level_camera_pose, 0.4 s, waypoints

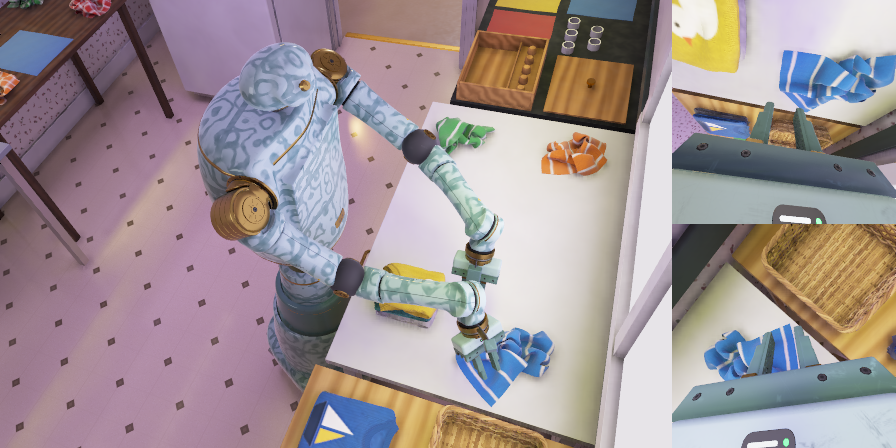R 206 1323 565, 26 87 -42, -85 0 -53, 29. L 190 1318 752, -15 90 -41, 93 -1 -36, 29. Base. Camera 2279, -9 79 61, 99 11 0
R551831391526587458415500447029 L547829438485590459593499464029 B500500500

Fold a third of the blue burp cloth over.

R551854391526587458415500447029 L547853438485590459593499464029
